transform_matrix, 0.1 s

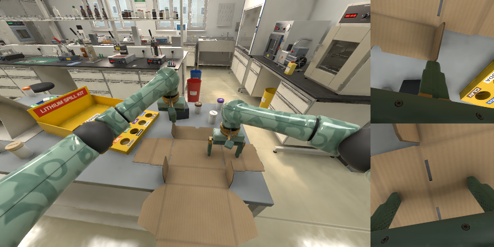R 533 -119 865, -7 0 -100, -4 100 0, 110. L 649 113 946, 17 -1 -98, 0 100 -1, 0. Base. Head 6 39. Camera 182 9 1304, 77 8 -63, 11 -99 0
right matrix: -0.997 -0.036 -0.073 0.533 -0.036 0.999 -0.003 -0.119 0.073 0.000 -0.997 0.865; gripper: 0.110
left matrix: -0.985 -0.003 0.175 0.649 -0.004 1.000 -0.007 0.113 -0.175 -0.008 -0.985 0.946; gripper: 0.000
base: 0.000 0.000 0.000
head: 0.105 0.680

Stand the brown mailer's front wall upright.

right matrix: -0.996 -0.026 -0.085 0.533 -0.025 1.000 -0.019 -0.120 0.086 -0.017 -0.996 0.852
left matrix: -0.997 -0.003 0.082 0.631 -0.004 1.000 -0.008 0.113 -0.082 -0.008 -0.997 0.943
head: 0.103 0.680
